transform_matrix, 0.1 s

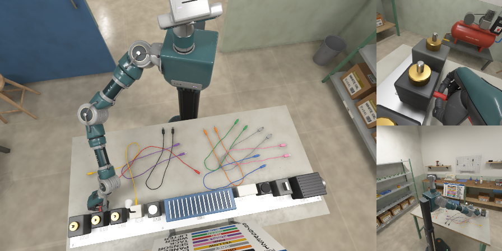R 676 -324 37, 38 13 -92, 33 -95 0, 2, tips 16 35 106, 18 59 109, 7 45 63, -10 43 56, -22 42 51. Base. Camera 597 104 1142, -38 -6 -92, -17 98 1
matrix: 0.867 0.327 0.376 0.676 0.301 -0.945 0.128 -0.324 0.398 0.002 -0.917 0.037; gripper: 0.002; thumb: 0.016 0.035 0.106; index: 0.018 0.059 0.109; middle: 0.007 0.045 0.063; ring: -0.010 0.043 0.056; little: -0.022 0.042 0.051
base: 0.000 0.000 0.000

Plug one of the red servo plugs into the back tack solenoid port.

matrix: 0.867 0.328 0.375 0.676 0.302 -0.945 0.128 -0.324 0.397 0.002 -0.918 0.036; gripper: 0.006; thumb: 0.016 0.031 0.107; index: 0.018 0.061 0.108; middle: 0.007 0.044 0.063; ring: -0.010 0.043 0.055; little: -0.021 0.042 0.051
